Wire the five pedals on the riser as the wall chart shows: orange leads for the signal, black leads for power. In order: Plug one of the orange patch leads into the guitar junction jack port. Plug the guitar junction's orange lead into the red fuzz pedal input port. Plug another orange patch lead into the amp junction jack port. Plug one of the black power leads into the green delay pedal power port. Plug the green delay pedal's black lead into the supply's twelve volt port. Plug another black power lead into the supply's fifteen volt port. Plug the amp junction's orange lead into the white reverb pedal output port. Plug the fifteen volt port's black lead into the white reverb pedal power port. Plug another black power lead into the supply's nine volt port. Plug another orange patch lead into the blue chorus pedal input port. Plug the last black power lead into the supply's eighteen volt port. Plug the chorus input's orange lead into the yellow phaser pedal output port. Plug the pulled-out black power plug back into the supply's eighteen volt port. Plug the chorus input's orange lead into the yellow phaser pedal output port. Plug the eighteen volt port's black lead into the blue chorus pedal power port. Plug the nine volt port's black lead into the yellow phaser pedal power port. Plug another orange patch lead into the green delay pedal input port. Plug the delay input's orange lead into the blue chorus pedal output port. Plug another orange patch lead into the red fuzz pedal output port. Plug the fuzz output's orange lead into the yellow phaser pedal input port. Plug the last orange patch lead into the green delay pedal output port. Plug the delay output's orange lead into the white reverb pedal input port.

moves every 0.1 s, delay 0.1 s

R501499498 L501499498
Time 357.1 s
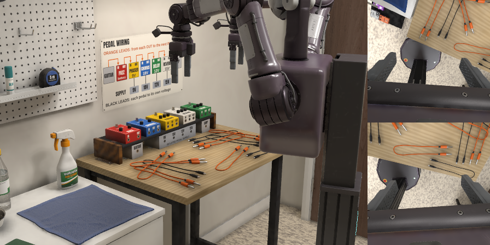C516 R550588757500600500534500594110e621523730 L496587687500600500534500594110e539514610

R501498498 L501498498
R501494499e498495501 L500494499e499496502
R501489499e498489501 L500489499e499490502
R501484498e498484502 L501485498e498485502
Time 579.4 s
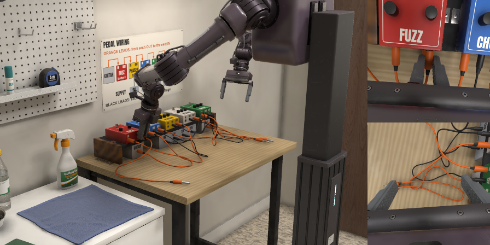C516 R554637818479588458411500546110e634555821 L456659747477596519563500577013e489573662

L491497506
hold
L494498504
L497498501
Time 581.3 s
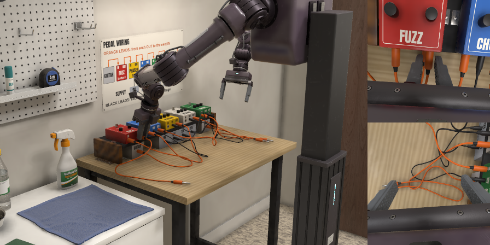C516 R554638819479588458411500546110e634555821 L456659747476595520563499578020e489573660

hold
L501497498
L502491497500501500500
L504485494500505500500
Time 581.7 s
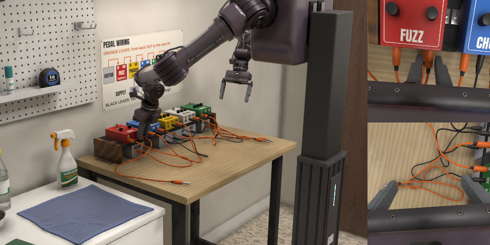C516 R553638819479588458411500546110e634555821 L457658746476595520563500578020e489572659

L508478489500512500500
L511477481500522500506
L515484473500533500500
L519494468500540500500
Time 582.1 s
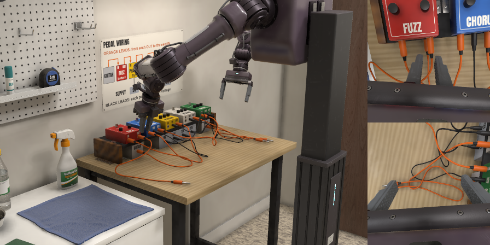C516 R554638819479588458411500546110e634555821 L462649739484595526585500552020e487566648

L521501466500544500500
L522507464500545499500
L522510465501545499500
L522512464500545500500
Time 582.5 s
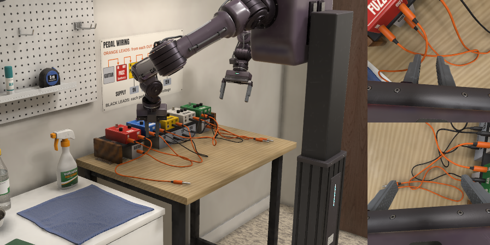C516 R553638818479588458411500546110e634555821 L471652724505595531599499487026e487559635

L522513463500545500500
L521514463500545500500e498492497
L521514462500545500500
L520514461500545500500
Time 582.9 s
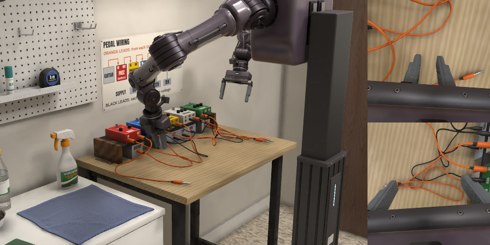C516 R553638818479588458411500546110e634555821 L480658707523595521568499426026e487555632

L520514461501545500500
L519514462501544500500
L518512464500542501500
L515509468500537501500
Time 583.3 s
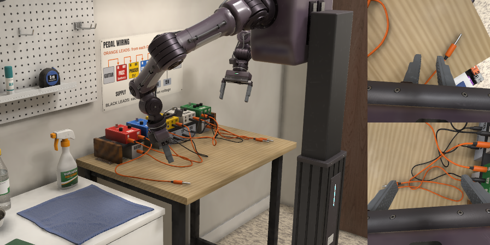C516 R553638818479588458411500546110e634555821 L488664690531595502507500400026e487555632

L511506477500527500500
L507503487500516500500
L503501495
hold
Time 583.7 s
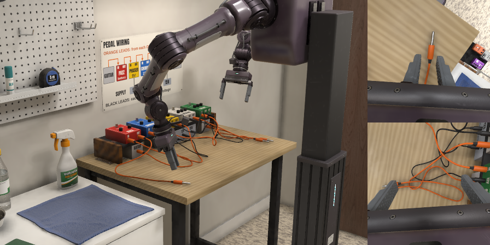C516 R553638818479588458411500546110e634555821 L492666684531595494479500402026e487554632

L500500499500500500500
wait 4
L501499500
L501499501
hold
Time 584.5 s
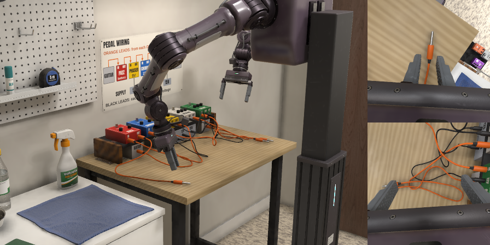C516 R553638818479588458411500546110e634555821 L492666684531595494479500402026e487555632

hold
hold
L502509497
L504518495500501500500
L505524496499502501500
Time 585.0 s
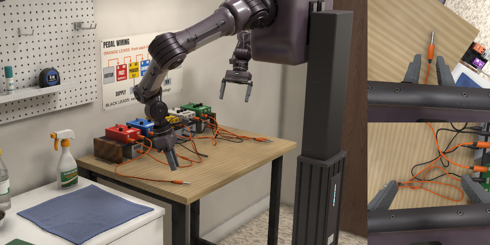C516 R553638818479588458411500546110e634555821 L492669683531595494479500402026e487556633

L504527496
L503521497
L501513499
L501506499
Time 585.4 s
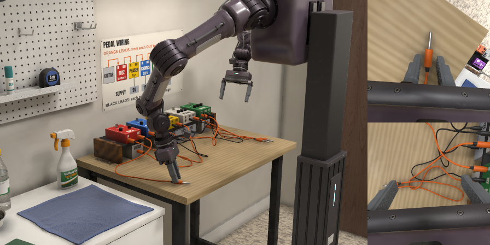C516 R553638819479588458411500546110e634555821 L493679682530595492477499403026e488561637

hold
hold
L501499500500500500474
hold
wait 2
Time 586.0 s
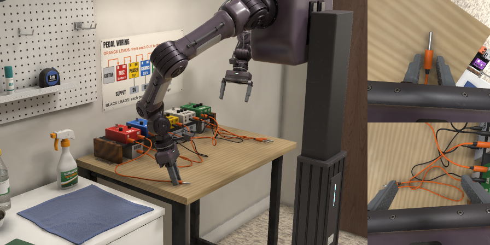C516 R553638818479588458411500546110e634555821 L493680682530595492477499403026e488562637

hold
hold
hold
hold
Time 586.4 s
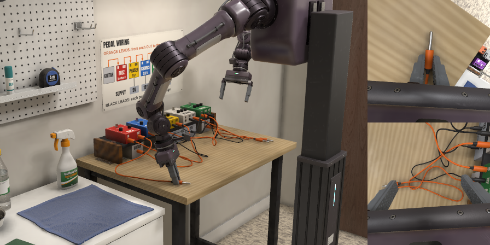C516 R553638818479588458411500546110e634555821 L493680682530595492477499403013e488562637

L501494500
L502487503501497500500
L504479513500488500500
L508472523500478500500
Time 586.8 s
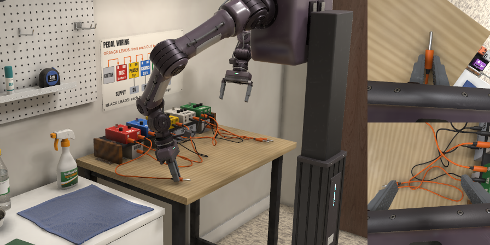C516 R553638818479588458411500546110e634555821 L494675685530595495486500401013e488559635

L512470535500467500500e499492494
L514472545500458500500e500495496
L513474550500454499500
L512476550501454499500
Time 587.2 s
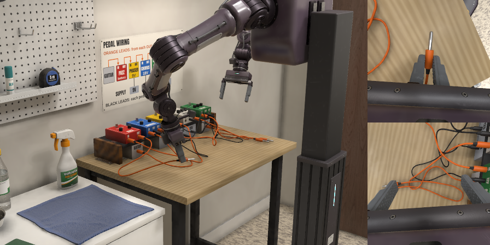C516 R553638818479588458411500546110e634555821 L499662704528595513544499410013e488557632

L510478551501453500500
L508481552500453500500
L506484552500453500500
L503486552500453500500
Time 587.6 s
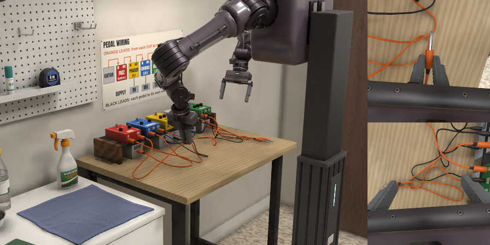C516 R553638818479588458411500546110e634555821 L502654727512595528592500461013e489563636

L502488553500453500500
L499490553500453501500e503529548
L497492553500453501500e507528557
R501499499 L493496553500455500500
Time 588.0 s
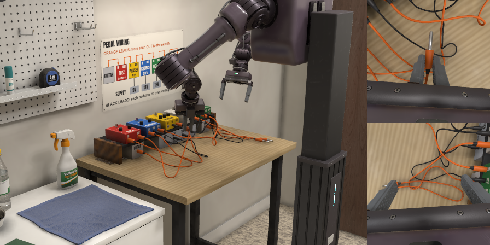C516 R553638819479588458411500546110e634555821 L502649752490595529595500532013e492576657

L488503551501460500500
L484510546501467501500
L483517535500477501500
L484520523500487500500
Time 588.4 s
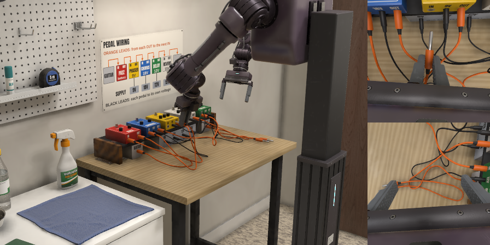C516 R554638819479588458411500546110e634555821 L496654773476595520568501574013e500583681

L489517512501494500500
L493511504
L497506499
hold
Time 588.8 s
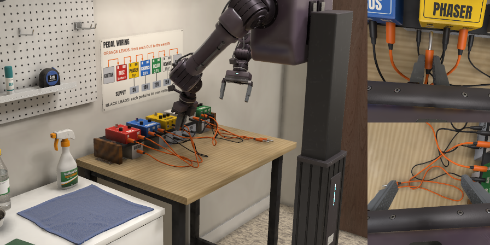C516 R554638819479588458411500546110e634555821 L493659776475595520563500577013e501582685

hold
hold
hold
hold
L500499497
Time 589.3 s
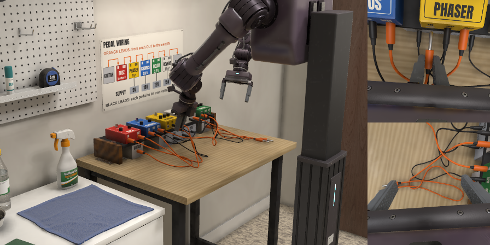C516 R554638819479588458411500546110e634555821 L492660776475595520564500577013e501582684

L500499497500499500500
hold
hold
L499499500
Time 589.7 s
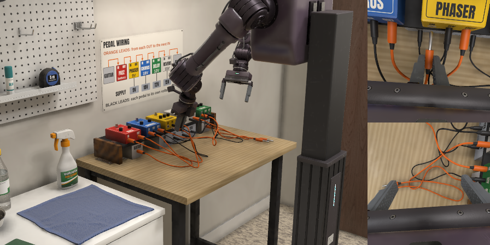C516 R554638819479588458411500546110e634555821 L492660776475595519563501578013e501582684

L497499501501500499500
L495498503
L493499504
L492499506500500500500
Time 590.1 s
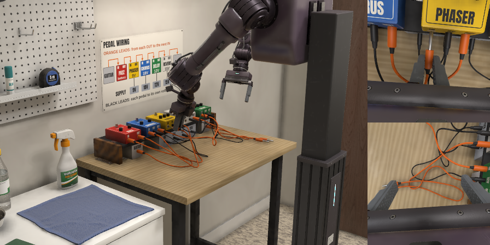C516 R554638819479588458411500546110e634555821 L490660778476595520563500578013e500582686

L491498506
L492498506e497493511
L490497507
L488496509
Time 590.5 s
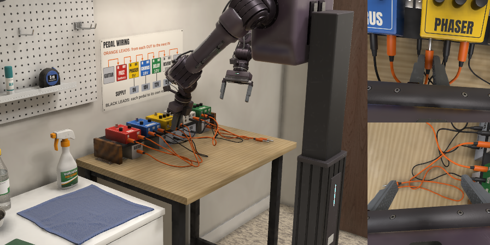C516 R554638818478588458411500546110e634555821 L488660780477596519563500577013e500580689

L488497509
L488497509
L487497509
L486497510503499503500
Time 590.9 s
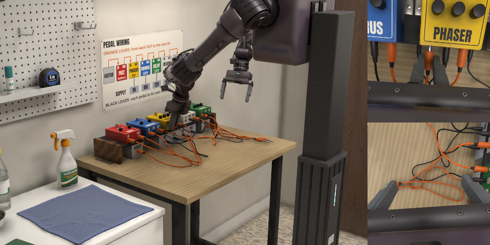C516 R554638818478588458411500546110e634555821 L486660781478596518563500577013e500579692

L488497509
hold
L494496504
L498496501
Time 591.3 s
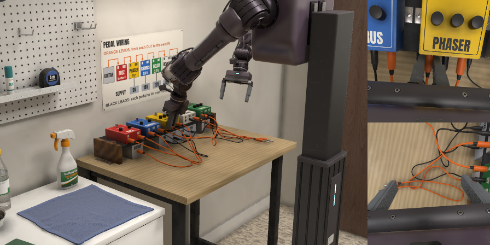C516 R554638818479588458411500546110e634555821 L484660783477596518563500577013e500578693

L501497498
L503497496
L506497495501500501500
hold
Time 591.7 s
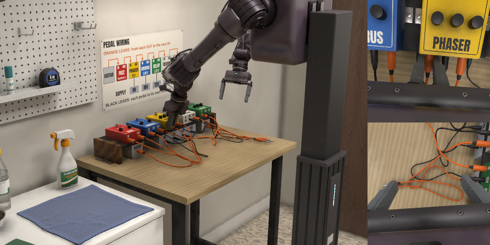C516 R553638819479588458411501546110e634555821 L484660783476595519563500578013e500579691

L506497495
hold
hold
L501497499
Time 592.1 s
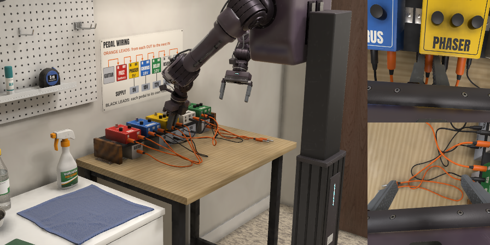C516 R553638819479588458411500546110e635555821 L484660783476595519563500578013e500579691

L496497502
L495498503
hold
L498498501
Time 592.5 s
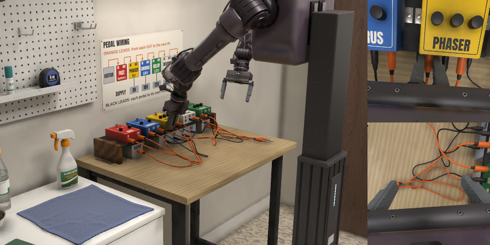C516 R554638818478588458411500546110e634555821 L484660783477595519563500577013e500578693

L501498498
hold
L501498498
L501498498
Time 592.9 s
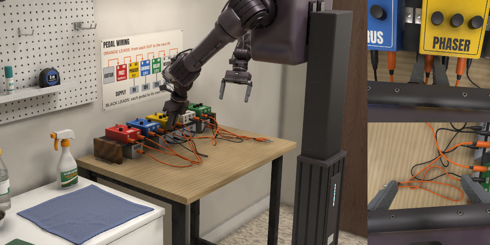C516 R553638819479588458411500546110e634555821 L484660783476595519563500578013e500579691

hold
L501499498500500500500
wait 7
R501499498501499500460 L500499498500500500510
R506503496501493500460 L501499498500500500507
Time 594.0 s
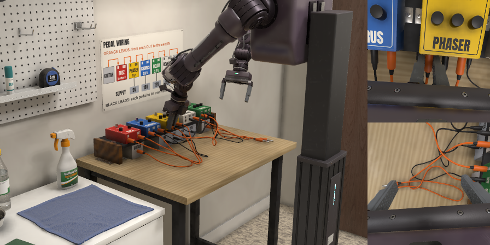C516 R554638819479588458411500546110e634555821 L484660783476595519563500578013e500579692

R511508493501485500460e488495504 L501498498
R518516489503473499500e480489507 L501493498
R526522487505462499500e473487508 L501485496501502500500
R531525485505456500460e472487507 L499474489502508501500
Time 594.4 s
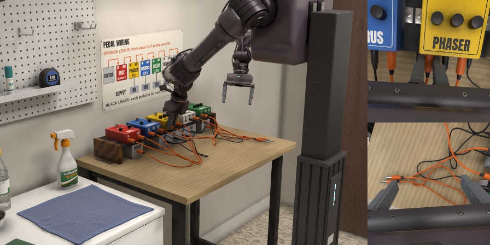C516 R560644816493590456401500515093e628551824 L484660783477595519563500577013e500579691

R534525484505454501460e474492504 L497462479503515502540
R535524482506453502460 L492454463503525504540
R533525482506453502460 L489466449503534503540
R528527487504454502473 L488483448503540502540
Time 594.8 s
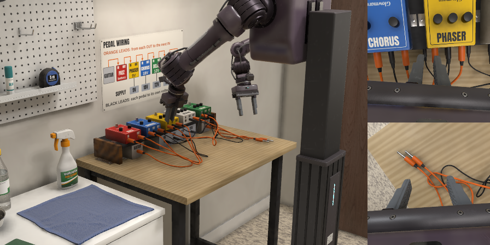C516 R574656810519593469416499446046e621550825 L482646772481594529583500556026e490574671

R523526493503458503500 L486491450503542501540
R517520496502468503500 L487494451503543500540
R512512497501480502500 L490493449504544500540
R507505497500490501500 L492492446504543500540
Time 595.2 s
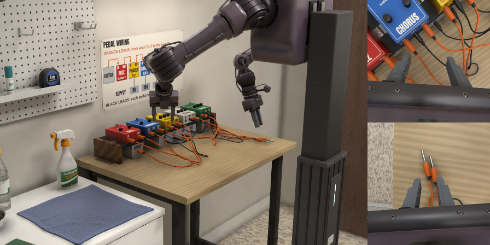C516 R583666806529595487457500410026e619552824 L476642750503592539600499495075e485563647

L491492444504542499527
L491493446504540498500
L492494453503536498500
L494495466502527498500
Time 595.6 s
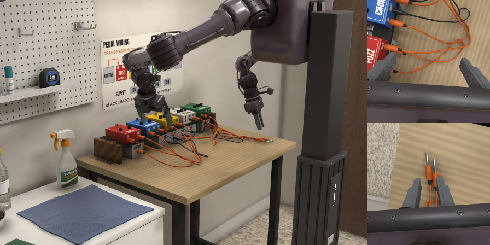C516 R584666806529595488462500407026e619552824 L472639726528589535578500437110e484554638

L497496479501517498500
L500497490500508499500
hold
R502499499 L502499499
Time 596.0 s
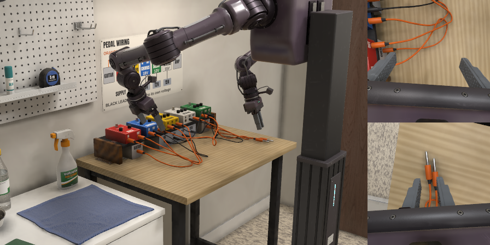C516 R584666806529595488462500407026e619552824 L470638718537588530562500422110e483553639

hold
hold
hold
R501500500
R501500501
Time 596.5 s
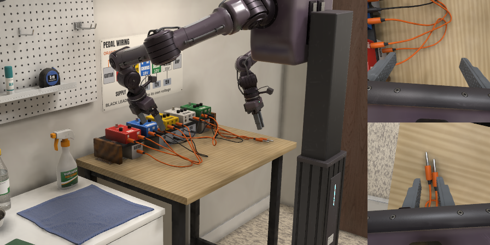C516 R584666806529595488462500407026e619552824 L470638718537588529562500422110e483553639

hold
hold
L501500500
hold
R503500498500500500491
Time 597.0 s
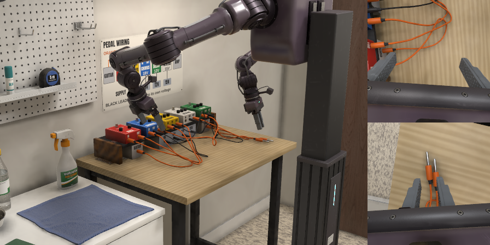C516 R584666806529595488462500407026e619552824 L471638718537588529562500422110e483553639

R507503497
R514507495500499500500
R519510493
R522511492500499501500
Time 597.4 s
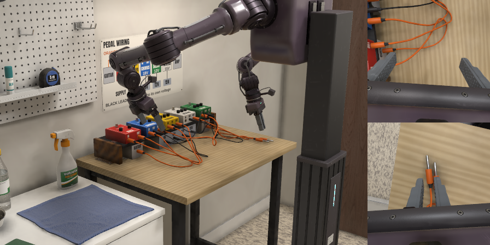C516 R588669804529595488463500407017e622553823 L470638718537588529562500422110e483553639

R522512491
R518513492500499500500
R513514495
R507513497
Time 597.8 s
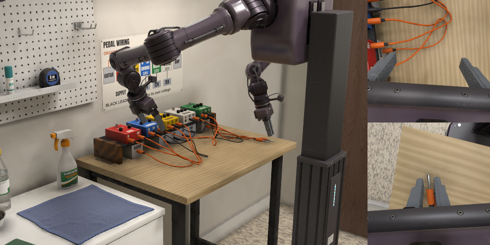C516 R596675801529595489464500407017e625555822 L471638718537588529562500422110e483553639

R503511499
R501508500
R501505499
R500502499
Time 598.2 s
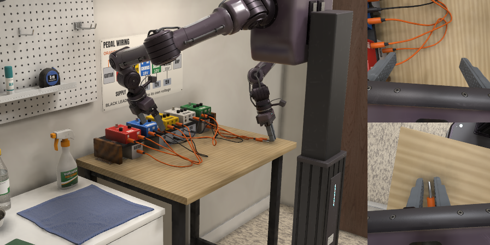C516 R597679801529595489464500407017e624557822 L470638718537588529562500422110e483553639

R497500501e493499501
R493500503
R490500504
R488499504
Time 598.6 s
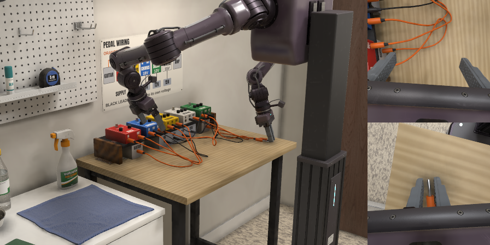C516 R595680802529595489464500407017e621558822 L471638718537588529562500422110e483553639

R488499504
R489499504
R489500504
R490500504
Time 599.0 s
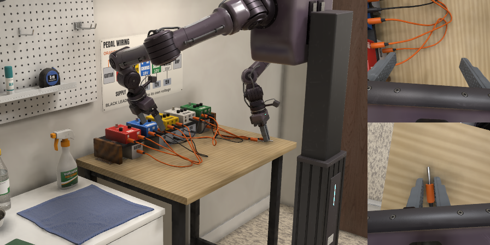C516 R590680804529595489464500407017e617558821 L470638718537588529562500422110e483553639

R493500503
R496499501
hold
hold
